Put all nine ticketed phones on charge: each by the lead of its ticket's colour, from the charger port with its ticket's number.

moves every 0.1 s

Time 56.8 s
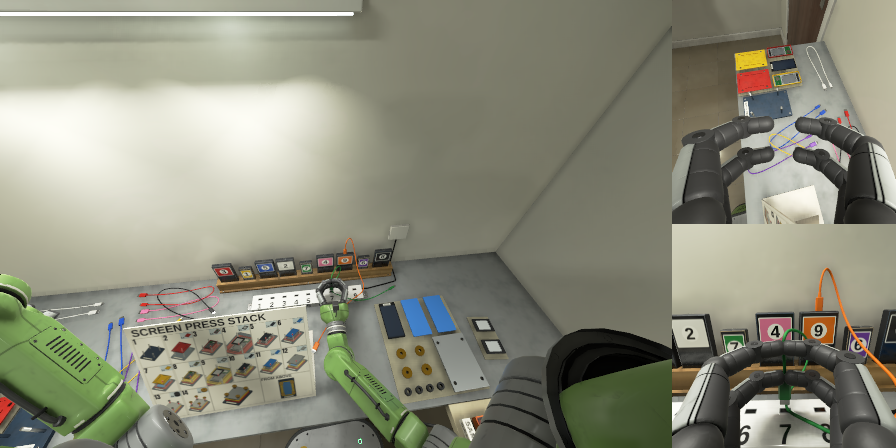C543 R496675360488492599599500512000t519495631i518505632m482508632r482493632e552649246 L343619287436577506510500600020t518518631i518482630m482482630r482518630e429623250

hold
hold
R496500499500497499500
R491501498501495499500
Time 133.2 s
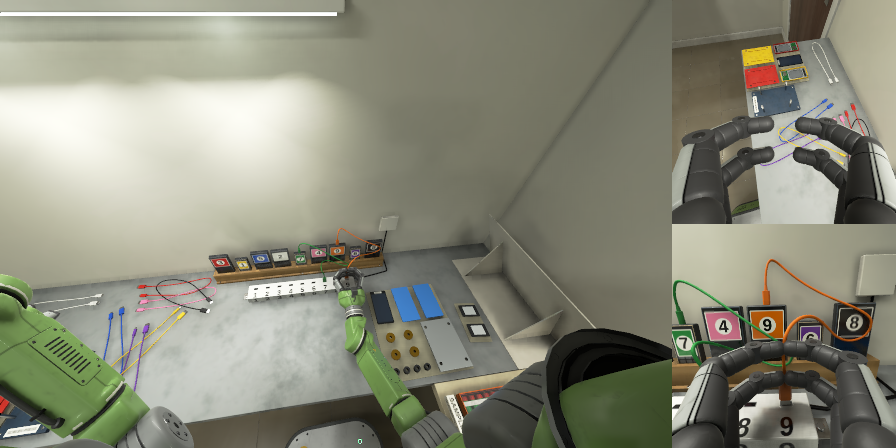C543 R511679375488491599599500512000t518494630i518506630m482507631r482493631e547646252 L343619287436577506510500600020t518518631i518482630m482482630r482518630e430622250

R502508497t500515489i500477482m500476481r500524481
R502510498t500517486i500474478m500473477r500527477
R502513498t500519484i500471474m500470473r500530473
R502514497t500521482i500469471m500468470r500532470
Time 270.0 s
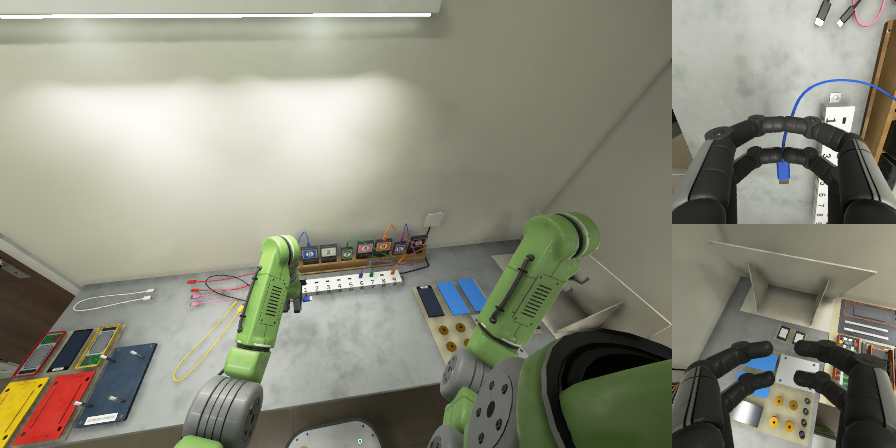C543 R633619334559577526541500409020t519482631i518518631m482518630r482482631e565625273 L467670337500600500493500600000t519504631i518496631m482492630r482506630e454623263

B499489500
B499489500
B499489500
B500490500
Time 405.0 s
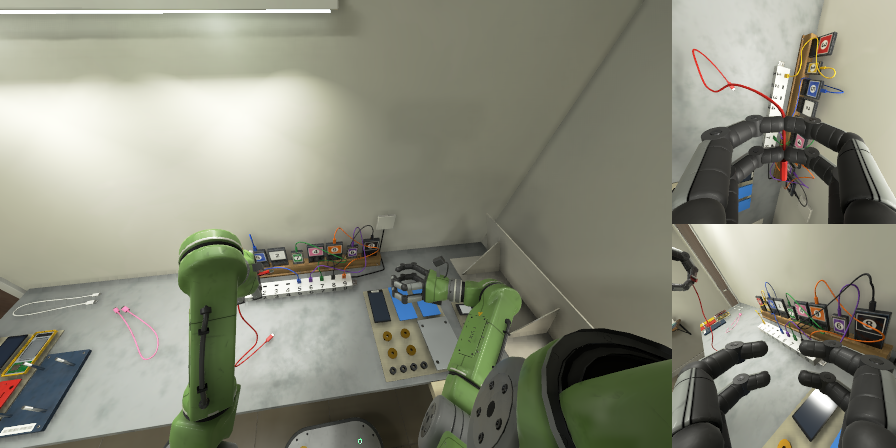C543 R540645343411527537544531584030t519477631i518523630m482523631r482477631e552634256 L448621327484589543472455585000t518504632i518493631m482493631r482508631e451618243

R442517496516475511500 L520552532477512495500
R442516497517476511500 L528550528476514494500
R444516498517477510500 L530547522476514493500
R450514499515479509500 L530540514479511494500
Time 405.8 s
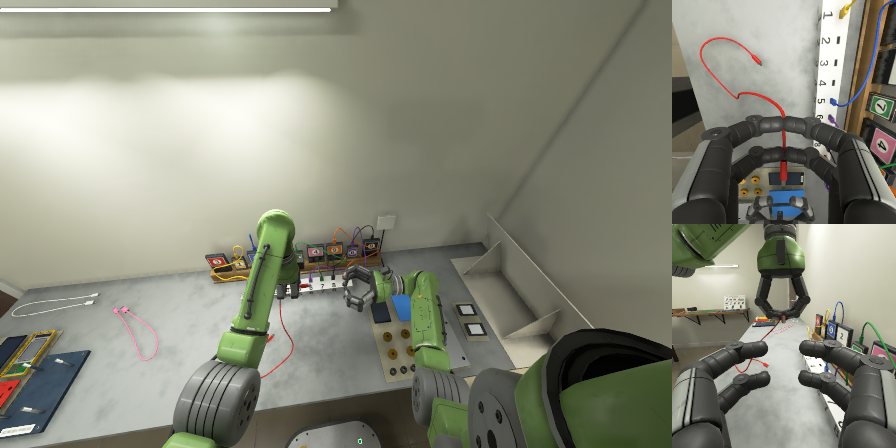C544 R504654340400499493493501600030t519477631i518523630m482523631r482477631e552638270 L468651338499600499492501600000t518504632i518493631m482493631r482508631e455611265

R495500498501498500500 Lt500478480i500531472m500530473r500470473
Lt500481484i500527478m500526479r500474479
Lt500485487i500523483m500522484r500478484
R500500500 Lt500486489i500521485m500520486r500480486
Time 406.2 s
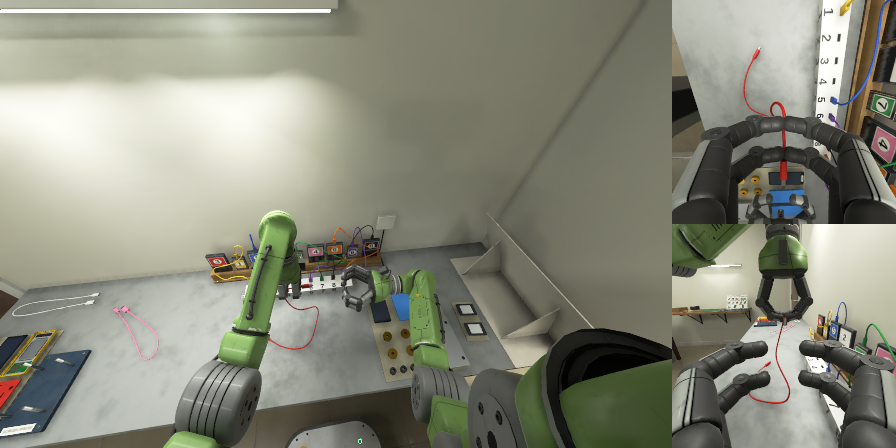C543 R504654341400500492492500600030t519477631i518523630m482523631r482477631e552638271 L468651338500600500492500600000t518505633i518494632m482493631r482508631e456612266

hold
R498499499 Lt500485488
R481499497
R461498496
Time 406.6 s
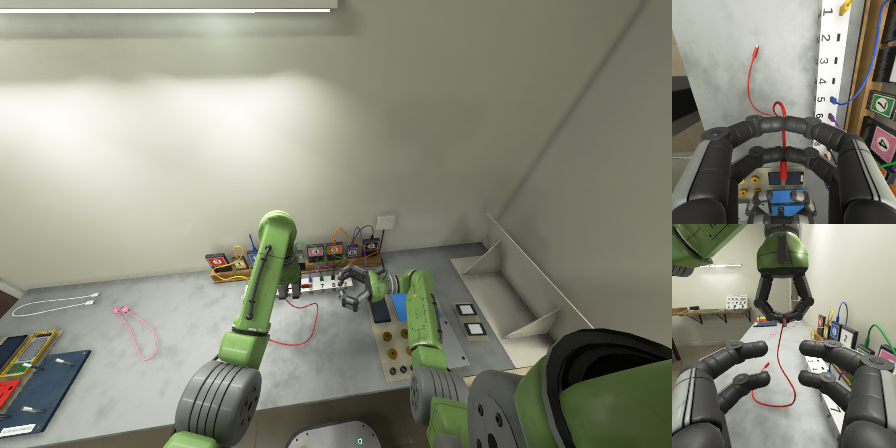C543 R501654341400500492492501600030t519477631i518523630m482523631r482477631e551639271 L468651338500600500492500600000t518505633i518493632m482493631r482508631e455612265

R449498495
R449498495
R461498496
R475499497
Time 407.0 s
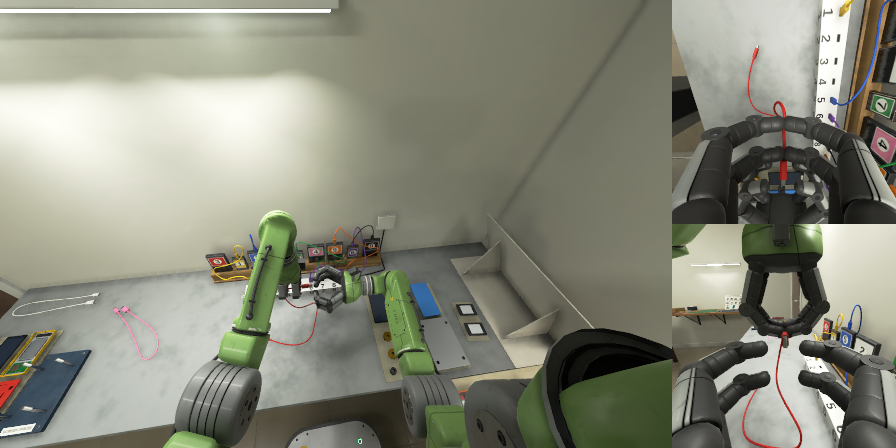C543 R483654339400500492492500600030t519477631i518523630m482523631r482477631e548640268 L468651338500600500492500600000t518505633i518493632m482493631r482508631e456612266

R484499498
R487499498
R491499498
hold
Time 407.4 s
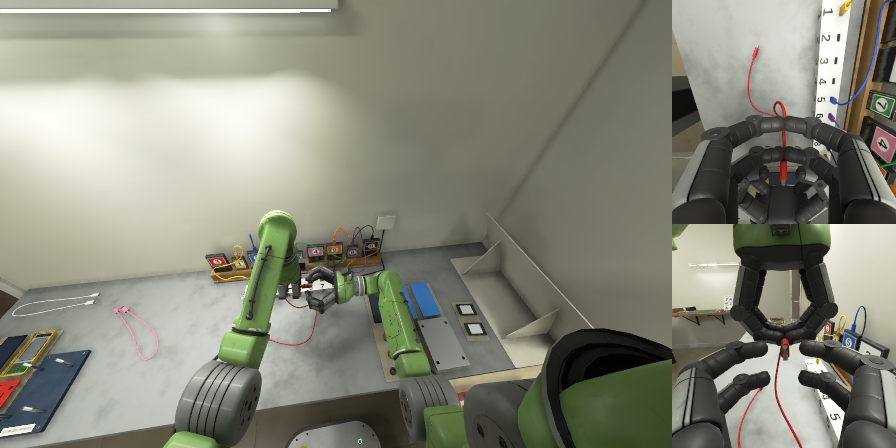C543 R477654339400500492492500600030t519477631i518523630m482523631r482477631e546640268 L468651338500600500492500600000t518505633i518493632m482493631r482508631e456612265

hold
Rt500503500i500498500m500498500r500502500
Rt500506500i500495500m500495500r500505500
hold
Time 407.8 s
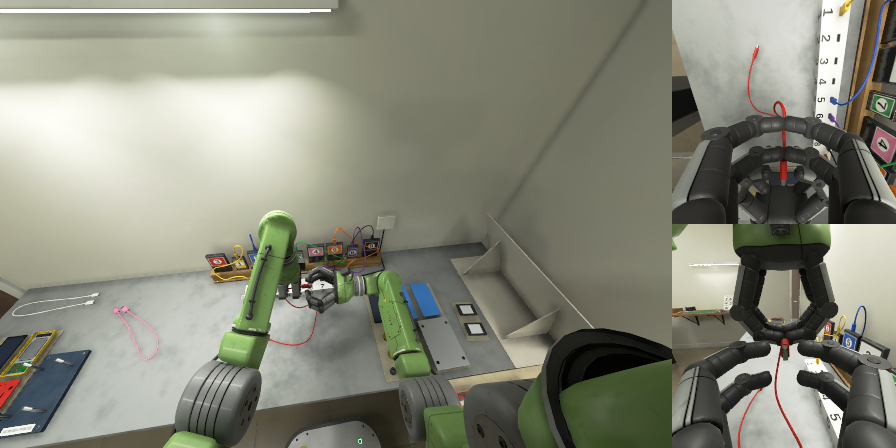C543 R477654339400500492492500600026t519480631i518521630m482521631r482479631e546640268 L468651338500600500492500600000t518505633i518493632m482493631r482508631e456612265

R500499499i500495500m500495500r500505500
Rt500502500i500495500m500495500r500505500
Rt500502500i500495500m500495500r500505500
Rt500503500i500495500m500495500r500505500
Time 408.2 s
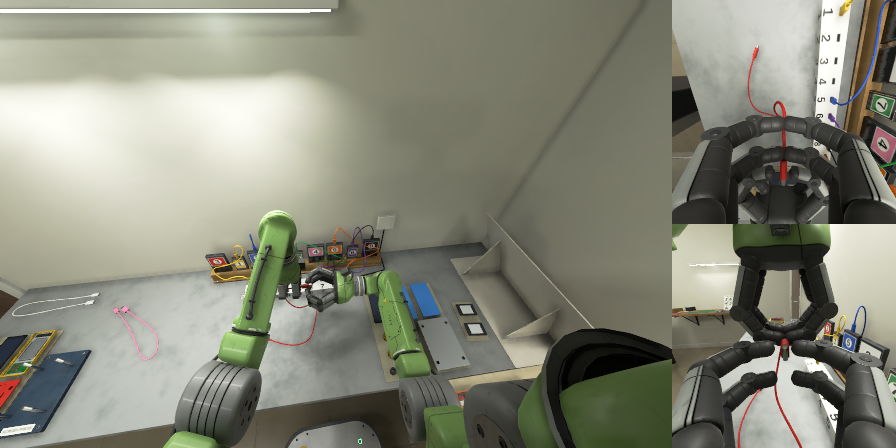C543 R477653339400500492492500600015t519484631i518515631m482514631r482485631e546640268 L468651338500600500492500600000t518505633i518493632m482493631r482508631e456612265

Rt500503500i500495500m500495500r500505500
Rt500504500i500495500m500495500r500505500
Rt500504500i500495500m500495500r500505500
Rt500504500i500501500m500495500r500505500
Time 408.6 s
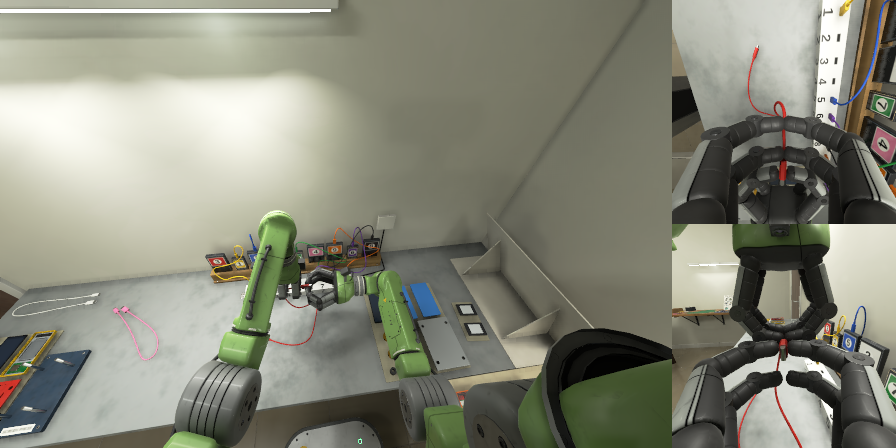C543 R477653339400500492492500600007t519488631i518511631m482509631r482490631e546640268 L468651338500600500493500600000t518505633i518493632m482493632r482507631e456612265

Rt500504500m500495500r500505500 Lt500483486i500524481m500523482r500477482
Rt500503497i500493496m500495497r500505497 Lt500481483i500527477m500526478r500474478
Rt500511491i500477485m500482486r500518486 Lt500483486i500524481m500523482r500477482
Rt500519484i500467472m500472473r500528473 Lt500485488i500521484m500520485r500480485
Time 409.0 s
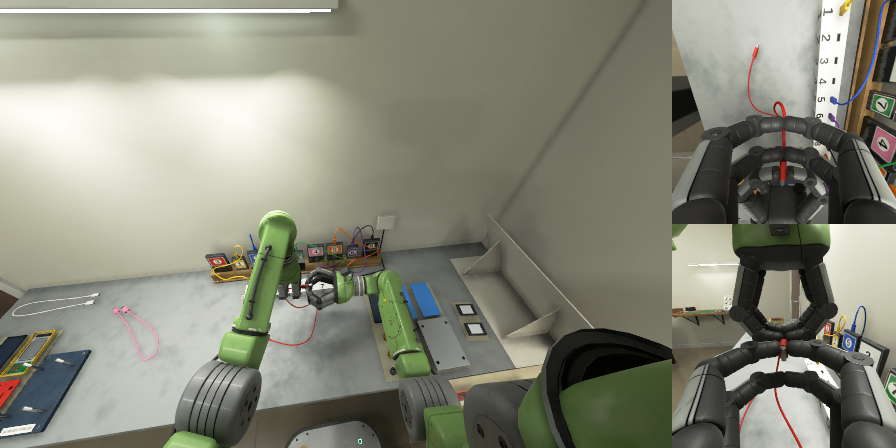C543 R477653339400500492492500600003t519491630i518510630m482505629r482494629e546640268 L468651338500600500493500600000t518505633i518493632m482493631r482507631e456612265

Rt500522481i500466468m500469469r500531469 Lt500484487i500523483m500522484r500478484
Rt499523481i500465467m500469470r500531470 Lt500482484i500526479m500525480r500475480
Lt500480482i500529475m500528476r500472476
Lt500479482
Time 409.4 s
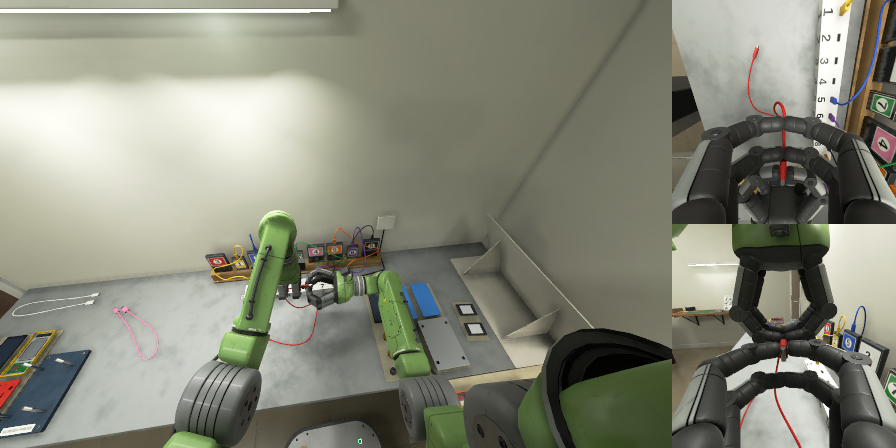C543 R477653339400500492492501600003t517491630i518510631m482505629r482495629e546640268 L468651338500600500493500600000t518505633i518494632m482493632r482507631e456612265

Rt502524480 Lt500482484i500526479m500525480r500475480
Lt500485488i500521484m500521485r500480485
Lt500484487i500523483m500522484r500478484
Lt500485487i500522483m500521484r500479484
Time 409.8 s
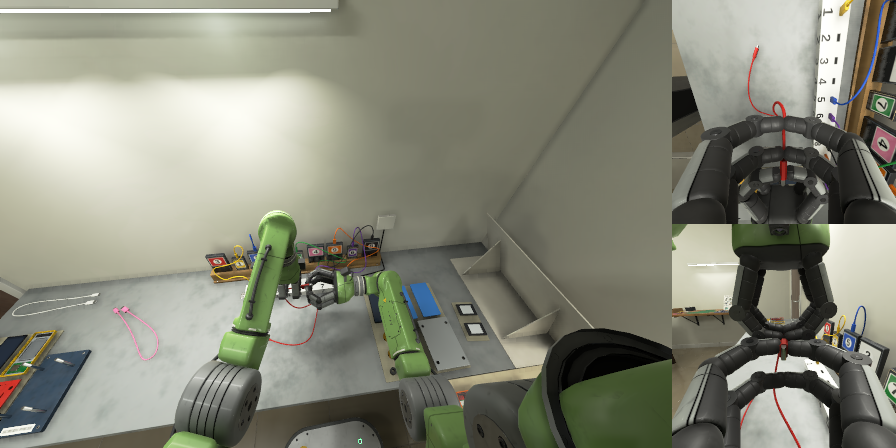C543 R477653339400500493493501600003t521491631i518510631m482505629r482495629e546640268 L468651338500600500493500600000t518505633i518494632m482493632r482507632e456612265

Lt500492492i500513490m500513490r500487490
Lt500504496i500499496m500500496r500500496
Lt500510498i500491499m500492499r500508499
Rt497523479 Lt500510499i500490500m500491500r500509500
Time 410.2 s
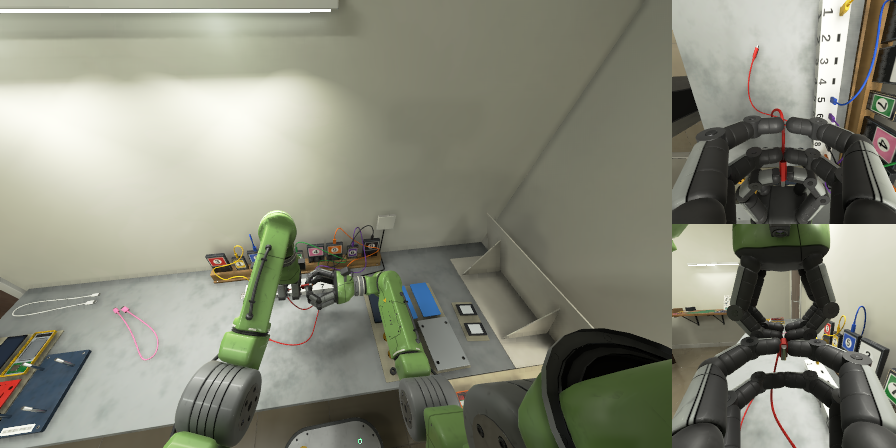C543 R477653339400500492492501600003t521491631i518510631m482505629r482495629e546640268 L468651338500600500493500600006t518512630i518490630m482489630r482510630e456612265

Lm500491501r500509501
Lt500502500m500496500r500504500
Li500499500m500499500r500501500
R500499500503500500500 Lm500501500
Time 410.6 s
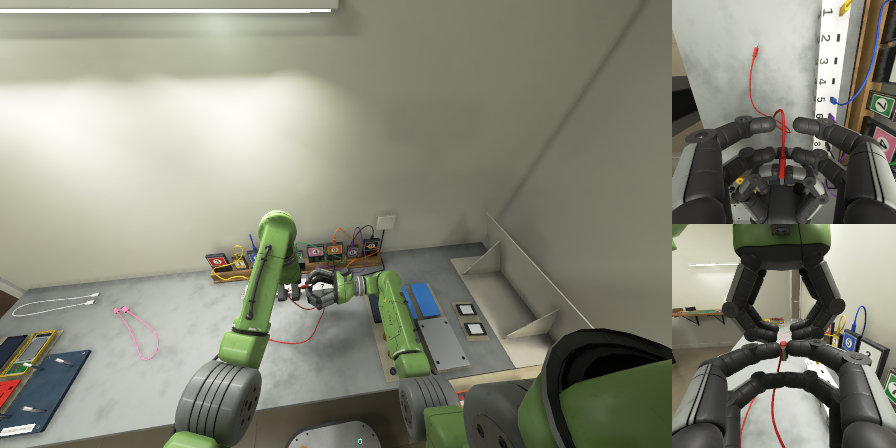C543 R477653339400500492492500600003t517491631i518510631m482505629r482495629e546640268 L468651338500600500492500600016t518516630i518484631m482484630r482516630e456612266

R500499501510500501500
R499499501516501502500
R499499502519501502500
R499500502520500502500
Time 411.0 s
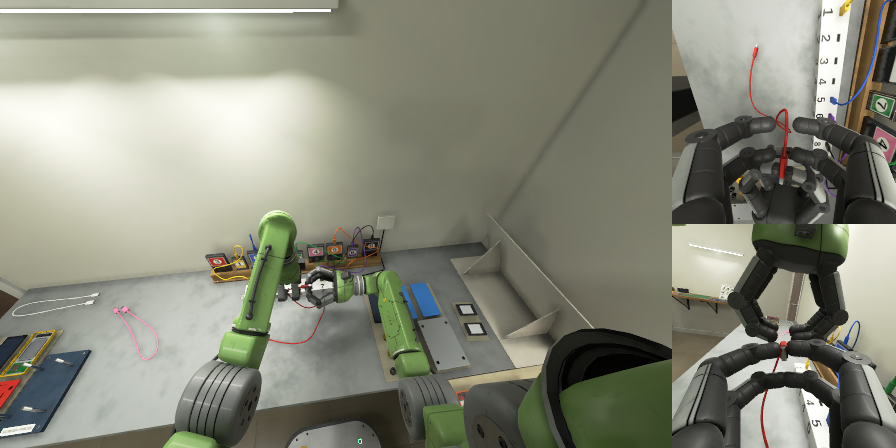C543 R476653340400499493494478597003t517491631i518510631m482505629r482495629e546640268 L468651338500600500492500600016t518516630i518484631m482484630r482516630e456612266

R500499502520500502500
R500499501520500502500
R500498501520500502500
R499498502520500502500
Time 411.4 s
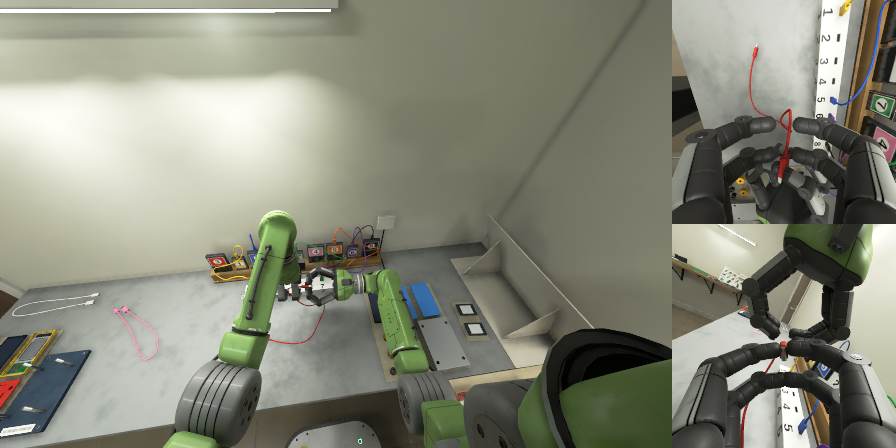C543 R476653341400498493494454589003t517491631i518510631m482505629r482495629e546641269 L468651338500600500492500600016t518516630i518484631m482484630r482516630e456612265

R499498502520500502500
R499499501520500502500
R500498501520500502500
R500498501519500502500
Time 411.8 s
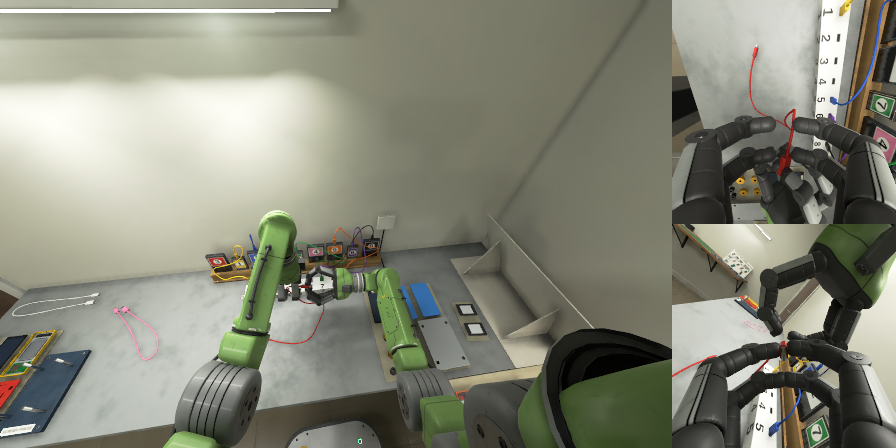C543 R476653342400497492496428570003t517491631i518510631m482505629r482495629e546641271 L468651338500600500492500600016t518516630i518484631m482484630r482516630e456612265

R500497501520500502500
R499497501520499502500
R499497501520499502500
R499497500520499502500
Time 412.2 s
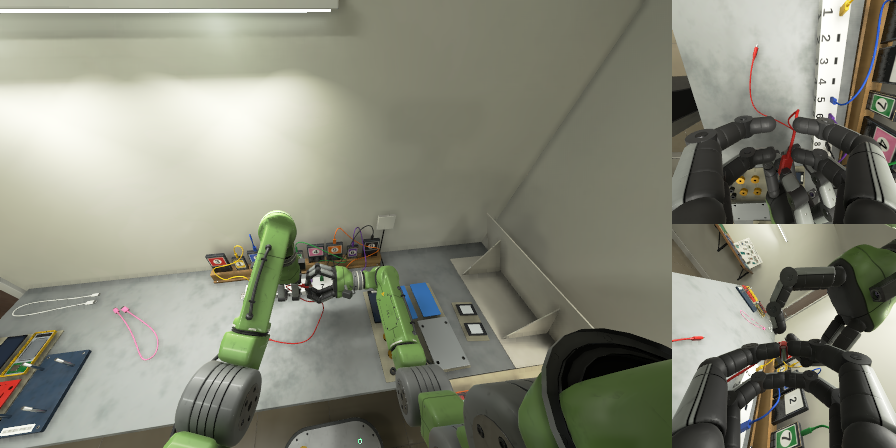C543 R476652343401496490499412547003t517491631i518510631m482505629r482495629e546641273 L468651338500600500492500600016t518516630i518484631m482484630r482516630e456612265

R500497500520500502500
R500497500519500502500t502524478i499465466
R500497500519499502500i499465466
R499497500520499502500i499465466
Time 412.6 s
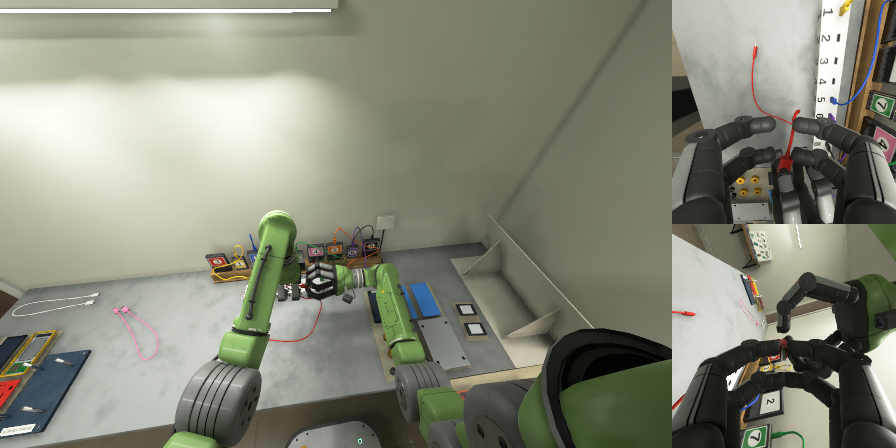C543 R476651343401496488501402520003t520491631i518510631m482505629r482495629e546642274 L468651338500600500492500600016t518516630i518484631m482484630r482516630e456612265

R499497500520499501500t499524479i499465466
R500497499517500501500i499465466
R500498499510500501500i499465466
Rt501523478i499464466
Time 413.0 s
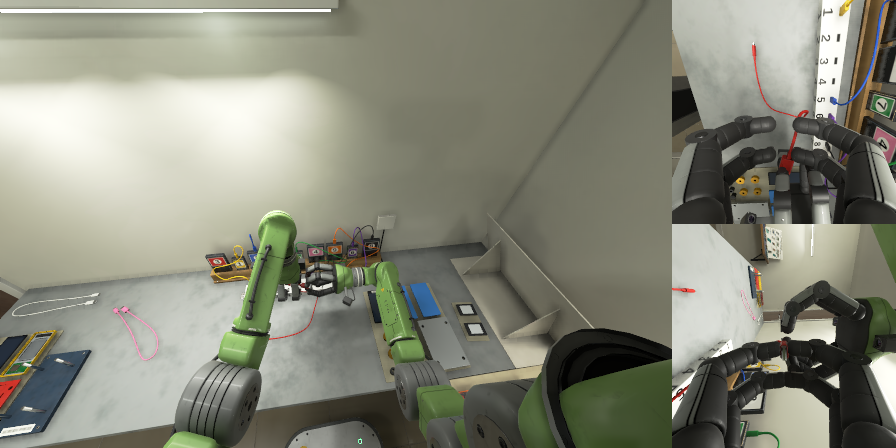C543 R476650343401497487503400501003t517492631i518510631m482505629r482495629e546642275 L468651338500600500492500600016t518516630i518484631m482484630r482516630e456612265

Ri499464465
Ri499464464 Lt500499500i500501500m500501500
Ri498463463 Lt500495500i500505500m500505500
Ri498463462
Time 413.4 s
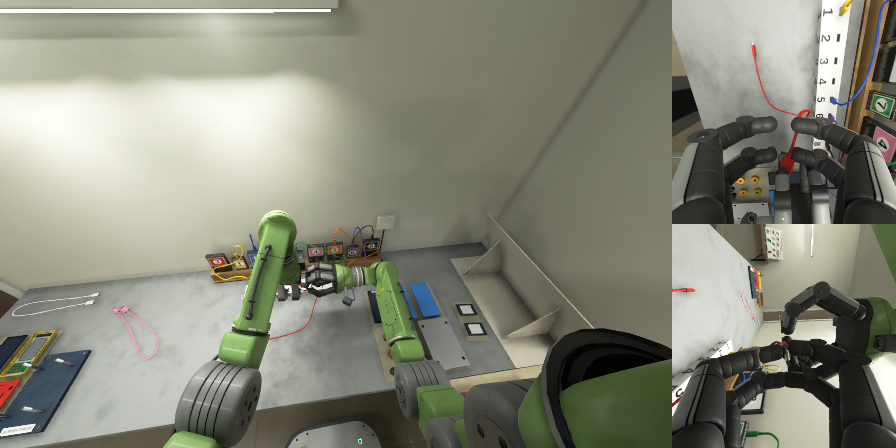C543 R476650343401497487503400501002t515493629i518511632m482505629r482495629e545642275 L468651338500600500492500600010t518513630i518487631m482487630r482516630e456612265

Rt504520481i498463462 Lt500496500i500505500m500505500
Ri498463462 Lt500497500i500505500m500505500
Ri498463462 Lt500497500i500505500m500505500
Ri498464462 Lt500497500i500505500m500505500
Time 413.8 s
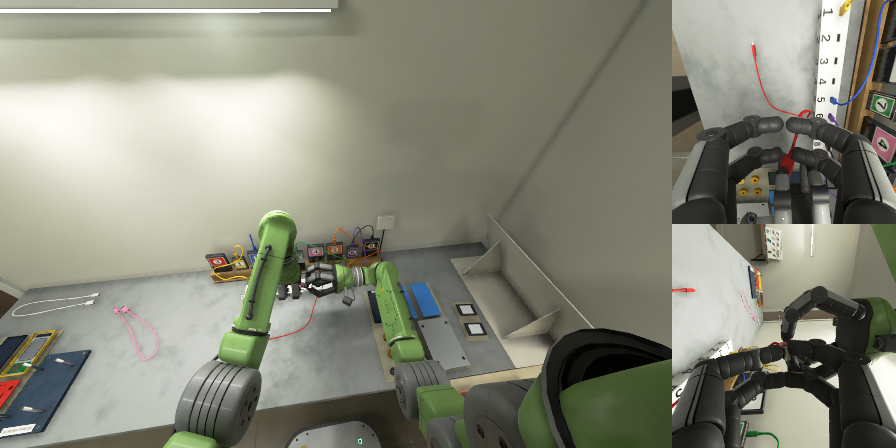C543 R476650343401497487503400501001t515493629i518510632m482505629r482495629e545642275 L468651338500600500492500600002t518509630i518492631m482492630r482516631e456612265

Ri498464462 Lt500497500i500505500m500505500
Ri498464462 Lt500496500i500505500m500505500
Ri497464462 Li500503499m500502500
Ri497464462 Lt500498498i500504497m500503498r500496498
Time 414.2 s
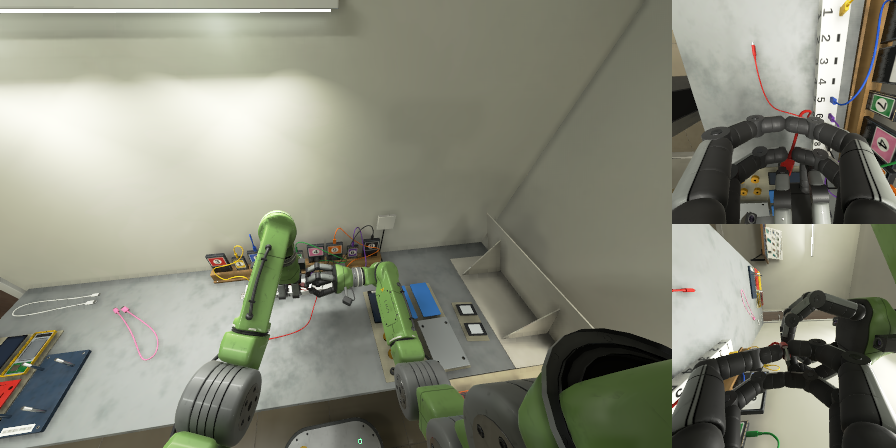C543 R476650343401497487503400501001t515493629i518510632m482505629r482495629e545642275 L468651338500600500492500600000t518507632i518494632m482497631r482516631e456612265

Ri497464462 Lt500493494i500514491m500511493r500486494
Ri497464462 Lt500484487i500526479m500522481r500474483
Ri497464462 Lt500477479i500533466m500529470r500466471
R500499499501500500500i497464461 Lt500478480i500532467m500527472r500470474
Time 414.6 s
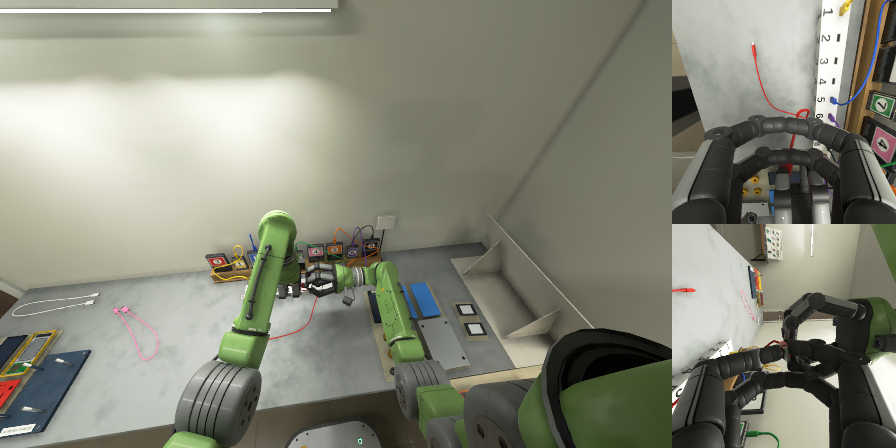C543 R476650343401497487503400501001t515493629i518510632m482505629r482495629e545642275 L468651338500600500492500600000t518505629i518496630m482500628r482511628e456612265

Ri497464461 Lt500485487i500523478m500519482r500477483
Ri496464461 Lt500500496i500504493m500500496r500492495
Ri496464461 Lt500511501i500488500m500485502r500505502
Rt505520482i496464460 Lt500512502i500486502m500483503r500507503
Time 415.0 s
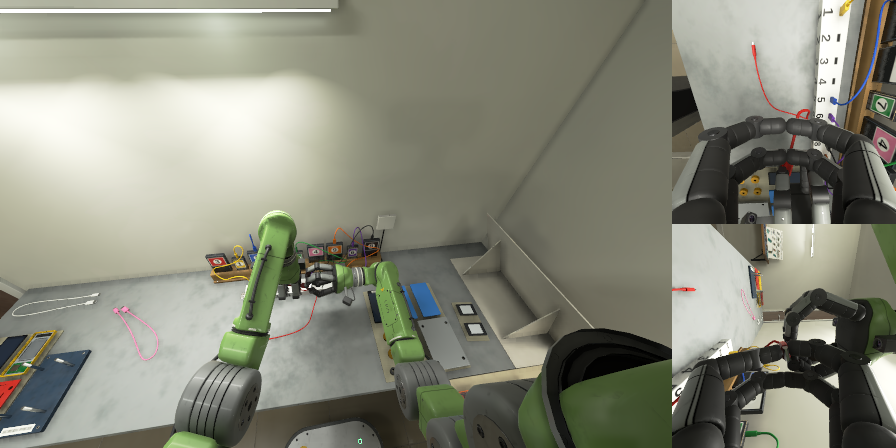C543 R476650343401497487503400500001t515493629i518510632m482505629r482495629e545642275 L468651338500600500492500600000t518509628i518494628m482496627r482510627e456612265

Ri496464460
Ri496464460 Lr500506503
Rt504518484i496464460 Lt500501500i500498500m500498501r500502501
R500499498i496464460 Lt500499500
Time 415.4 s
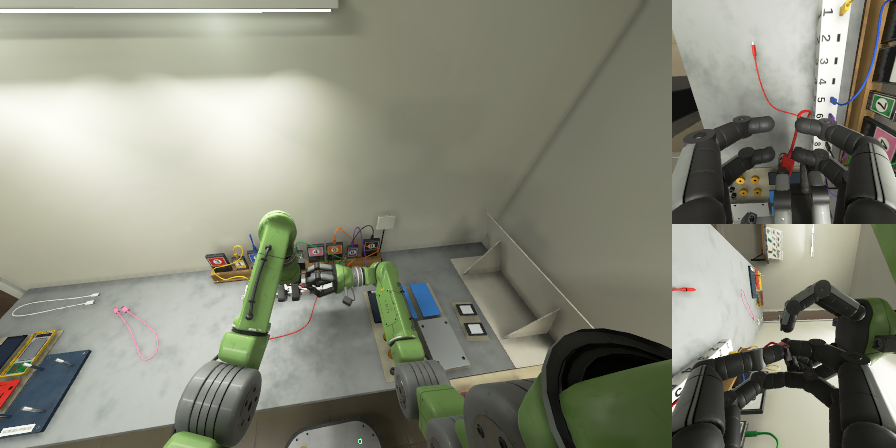C543 R476650343401497487503400500000t516494627i518510631m482505629r482495629e545642275 L468651338500600500492500600019t518518630i518483631m482483631r482517631e456612265

R500499495i496464460 Li500501500r500499500
R500499492i496464460 Li500501500m500501500
Ri495465460
Rt504518485i495465459 Lt500499500
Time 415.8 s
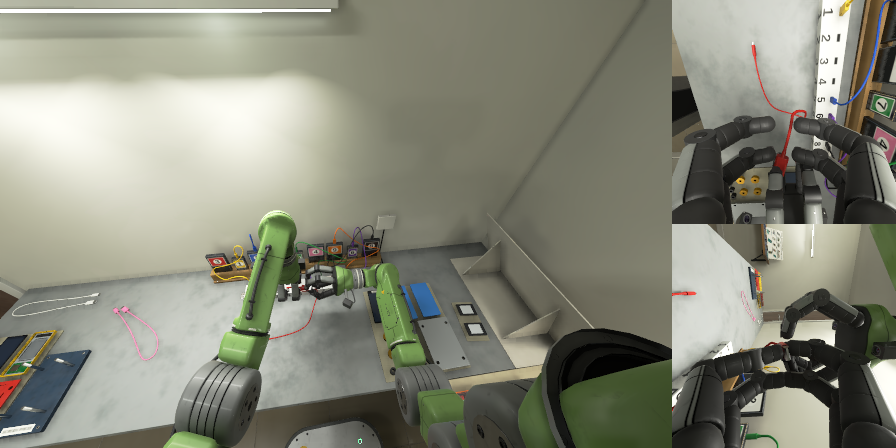C543 R476650341401497487503400500000t516493627i518509631m482505629r482495629e546642273 L468651338500600500492500600017t518517630i518483631m482484631r482517631e456612265

Ri495465459 Li500501500r500499500
R500500499i495465459 Lt500495500i500505500m500505500r500495500
Ri495465459 Lr500495500
Ri495465459 Lt500496500i500505500m500505500r500495500
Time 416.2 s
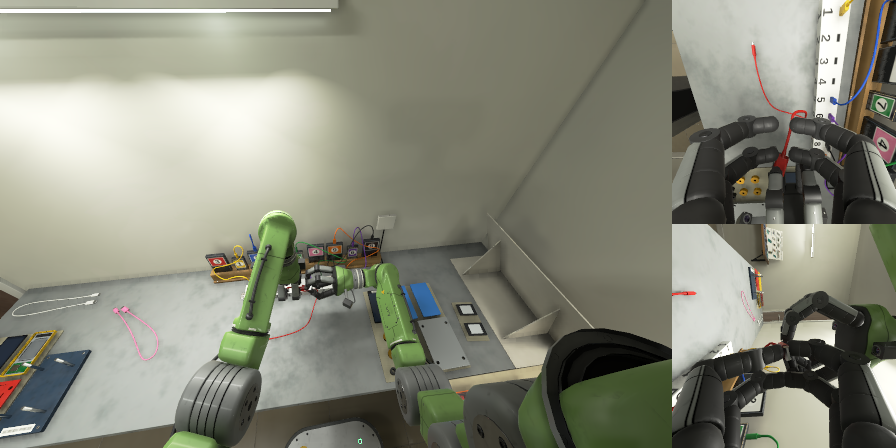C543 R476650341401497487503400500000t516493627i518509631m482505629r482495629e546642273 L468651338500600500492500600010t518513630i518487631m482487631r482513631e456612265

Rt503518486i495465458 Lt500497500i500505500m500505500r500495500
Ri495465458 Lt500497500i500505500m500505500r500495500
Ri495465458 Lt500497500i500505500m500505500r500495500
Rt504518486i495465458 Lt500496500i500505500m500505500r500495500
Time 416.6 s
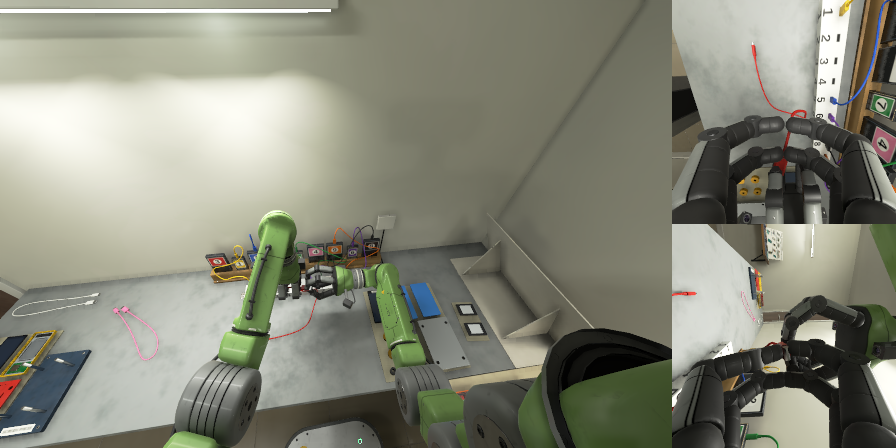C543 R476650341401497487503400500000t516493627i518509631m482505629r482495629e546642273 L468651338500600500492500600000t518509631i518493631m482492631r482508631e456612265

Ri495465458 Lt500496500m500501500r500500499
Ri495465457 Lt500498500i500501499m500501499r500498499
Ri495465457 Lt500499498i500504497m500504497r500496497
Ri495465457 Li500504497
Rt504517487i495465457 Li500505498m500505498r500495498
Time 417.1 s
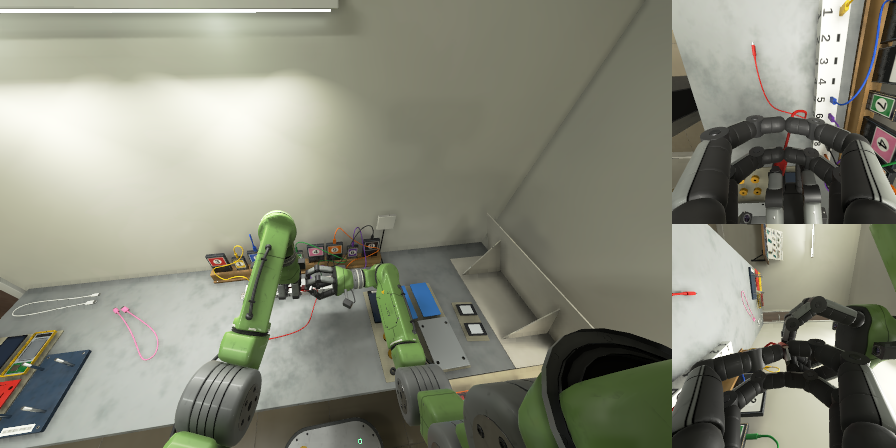C543 R476650341401497487503400500000t516493627i518509631m482505629r482495629e546642273 L468651338500600500492500600000t518508630i518495630m482494630r482507631e456612265

Ri495465457 Lt500498499
Ri494465456
Ri494466456 Li500503498r500495498
Ri494466456
R499499499i494466456
Ri494466456 Lt500498499m500503498r500496498
Ri494466456 Lt500499499
Ri494466456
Ri494466456 Li500502498m500503498
Ri494466456 Lt500502500i500498499m500498499r500501499
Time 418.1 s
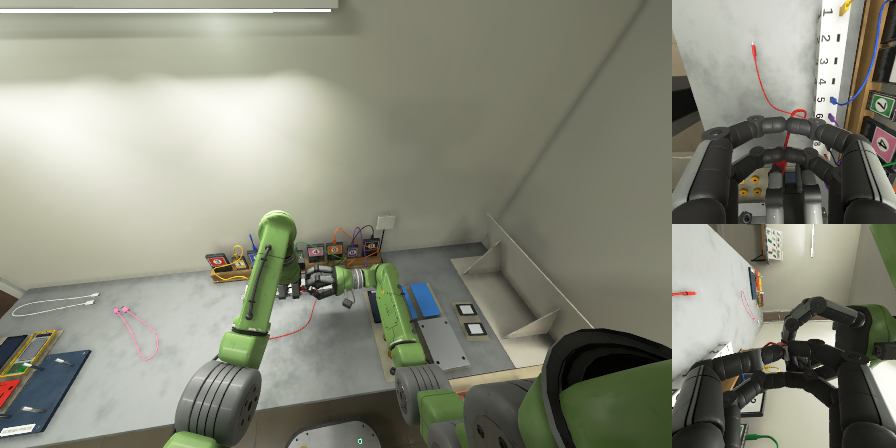C543 R476650341401497487503400500000t516493627i518509631m482505629r482495629e546642273 L468651338500600500492500600000t518508630i518495630m482494631r482507631e456612265

Ri494466456 Lt500508501i500490500m500491500r500509500
Ri494466456 Lt500512501i500485501m500486500r500514500
R500500499t503518488i494466456 Li500487501
Ri494466456
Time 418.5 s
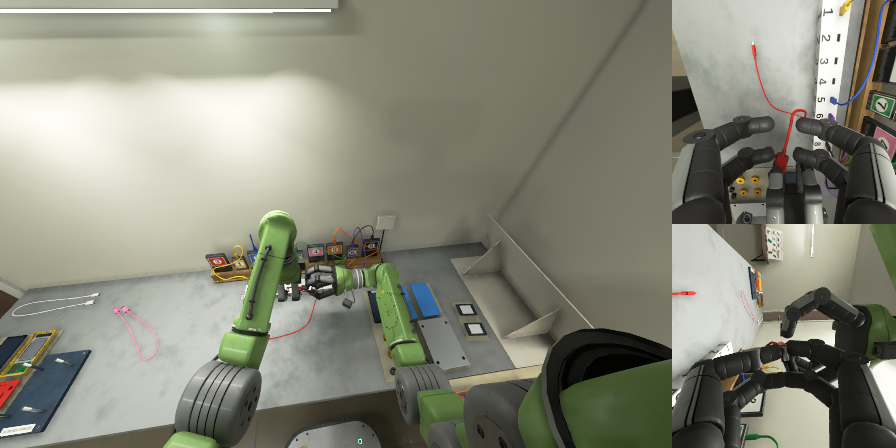C543 R476650341401497487503400500001t517491630i518508631m482505629r482495629e546642273 L468651338500600500492500600022t518520631i518481631m482481631r482519631e456612265

Ri494466455
Rt500524485i494468458 Li500499500
Rt498527483i494470464
Rt497529480i494471468 Lr500499500
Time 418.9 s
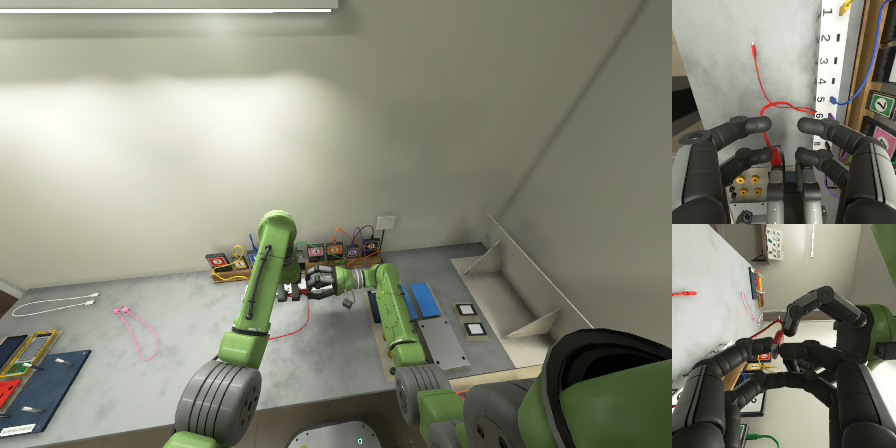C543 R476650341401497487503400500002t521485635i518503624m482505629r482495629e546642273 L468651338500600500492500600025t518520631i518480631m482481629r482521631e456612265

Rt498530477i494472471
Rt498531474i494476479
R500498499499500501500t499518483i500494511m500466468r500533469 Lm500498503
R500500499497498504500 Lm500500501
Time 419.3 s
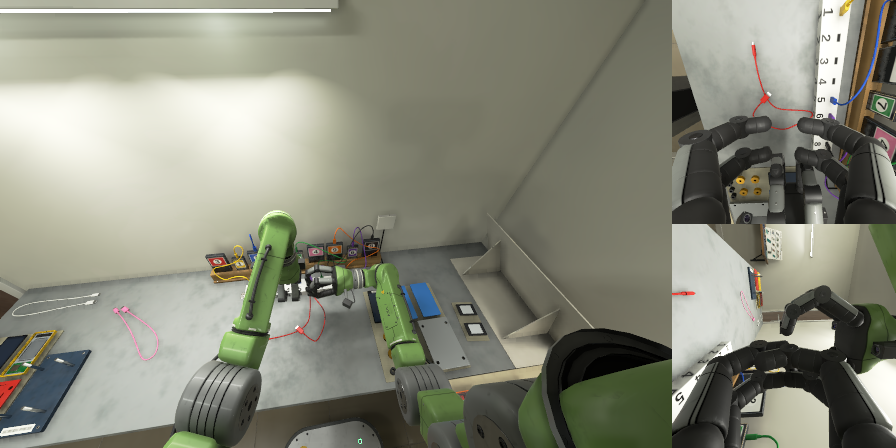C543 R476650341401497487503400501000t519500629i518484609m482505629r482495629e546642273 L468651338500600500492500600025t518520631i518480631m482480631r482520631e456612265

R500500499495496508500t499506494i500508517m500482489r500518489
R500500499496496507500t499497501i500520521m500499501r500501501
hold
Rt500499499i500517517m500497498r500504498
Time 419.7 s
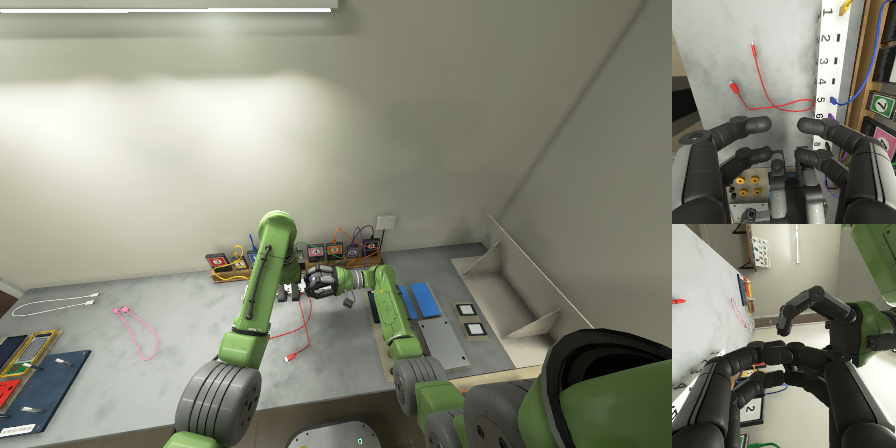C544 R476650341402488483511401506000t518495633i518490617m482506632r482494632e545642276 L468651338500600500492500600025t518520631i518480631m482480631r482520631e456612265

Rt500503496i500512513m500494496r500506496
Rt500502497i500512513m500496498r500505498
Rt500503496i500511512m500494497r500506497
Rm500496498r500504498
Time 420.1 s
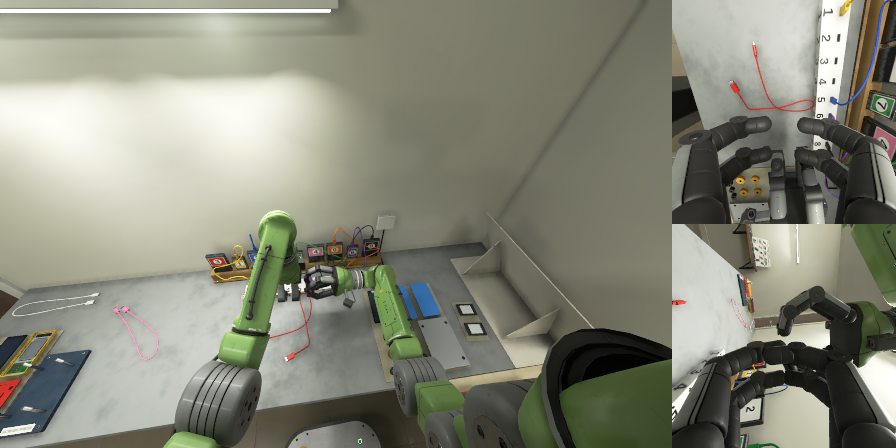C543 R476650341402488483511401506000t518495633i518490617m482506632r482494632e545642277 L468651338500600500492500600025t518520631i518480631m482480631r482520631e456612265

Rt500501497i500513513m500498498r500502498
hold
Rm500499499r500502499
Rm500498499r500502499
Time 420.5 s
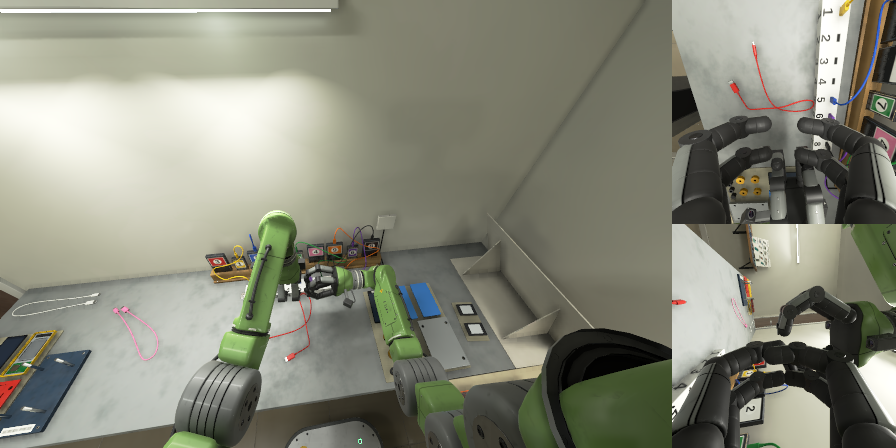C543 R476650341402488483511401506000t518495633i518491617m482507631r482494631e545642276 L468651338500600500492500600025t518520631i518480631m482480631r482520631e456612265

hold
hold
hold
hold
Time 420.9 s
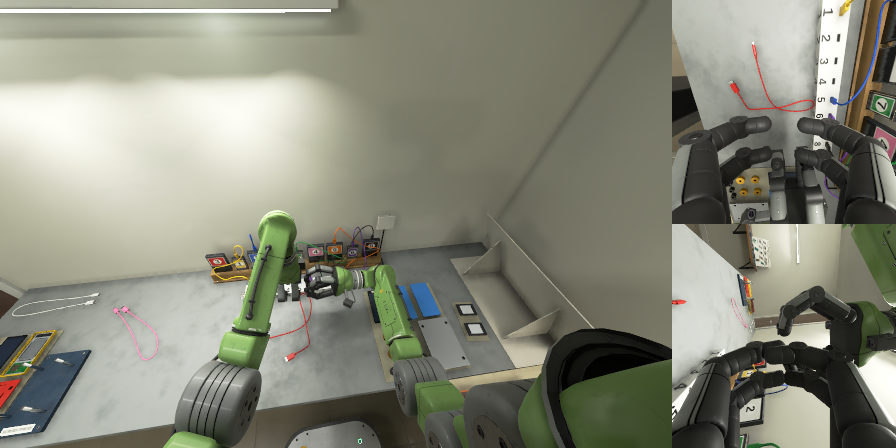C543 R476650341402488483511401506000t518495633i518491618m482507631r482493631e545642276 L468651338500600500492500600025t518520631i518480631m482480631r482520631e456612265

hold
hold
hold
hold
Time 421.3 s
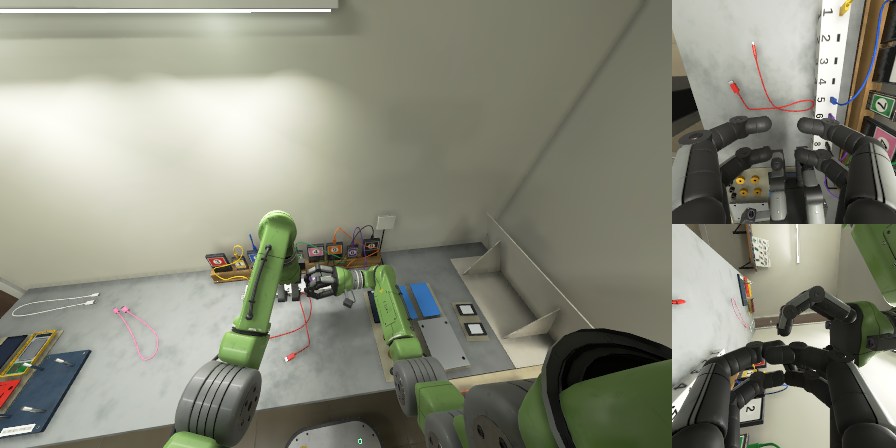C543 R476650341402488483511401506000t518494633i518491618m482507631r482493631e545642276 L468651338500600500492500600025t518520631i518480631m482480631r482520631e456612265

hold
hold
Rr500503499
hold
hold
hold
hold
hold
hold
hold
hold
Rr500502499
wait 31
Rm500498498
hold
hold
hold
hold
hold
Ri500511511 Lt500499500i500501500m500501500
Rt500501497i500513512m500499499r500500499 Lt500499499i500502499m500502499r500499499
Rt500495497i500519513m500505499r500494499 Lt500494497i500509496m500509495r500491496
Rt500489498i500525513m500511500r500488500 Lt500497500i500503500m500502500r500497500
Rt501489498i500524511m500512500r500488500 Lt500496499i500506498m500507498r500494498
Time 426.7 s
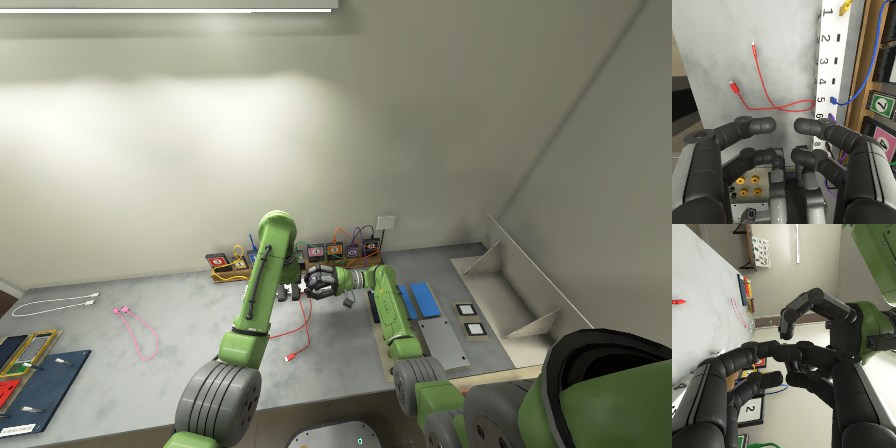C543 R476650341402488483511401506000t518488633i518502625m482511630r482489631e545642276 L468651338500600500492500600015t518516629i518485629m482485629r482515629e456612265

Rt501494498m500508500 Lt500491496i500513494m500513494r500487494
Lt500501500i500498501m500498501r500502501
Rr500499500 Lt500504502r500506503
hold
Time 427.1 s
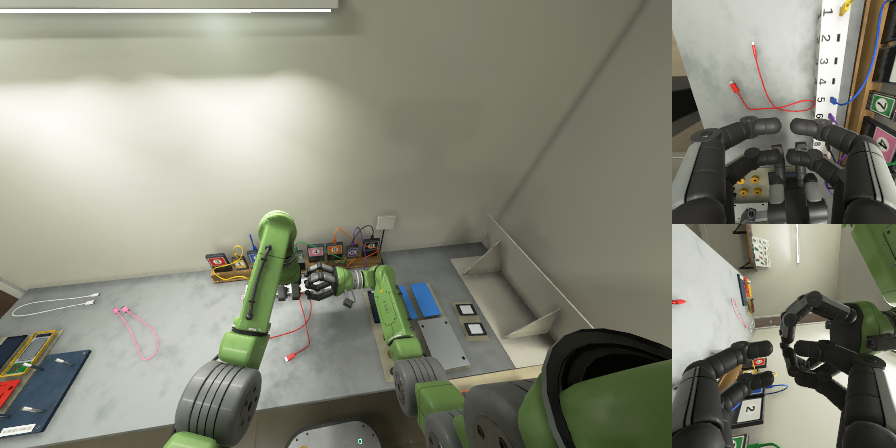C543 R476650341402488483511401506020t519482631i518518630m482519630r482481631e545642276 L468651338500600500492500600012t518515629i518487629m482487629r482513629e456612265

Li500496502
Rm500499500r500501500
R506500500
R517501502
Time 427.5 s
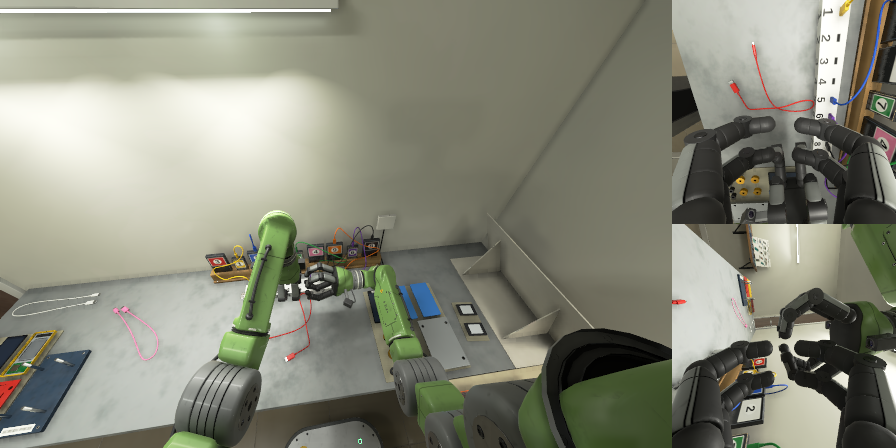C543 R477650341402488483511401506020t519482631i518518630m482518630r482481631e545642277 L468651338500600500492500600018t518517630i518483631m482484630r482517630e456612265

R530501504500502501500
R540500506499505502500
R541492509498512504500
R537481512497521507500
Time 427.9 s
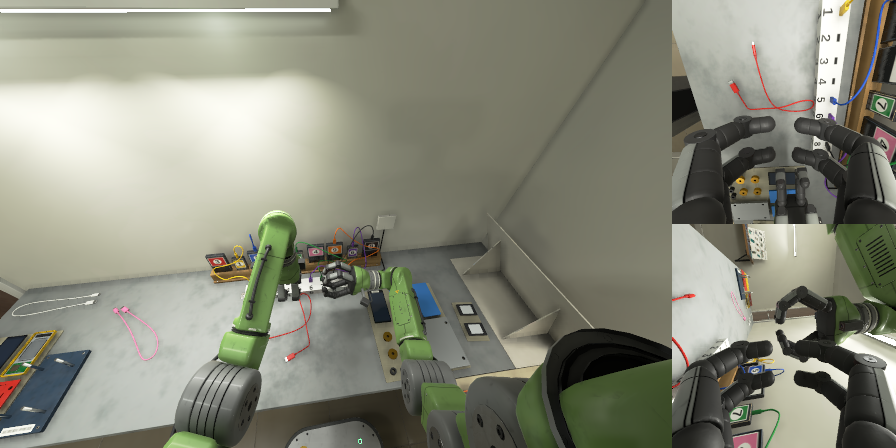C544 R491649345401485492514401506020t519482631i518518630m482518630r482482631e549642274 L468651338500600500492500600018t518517630i518483631m482484630r482517630e456612265

R532470514497527509500
R530461517497530510500
R530455522497530511500
R531453526497529512500
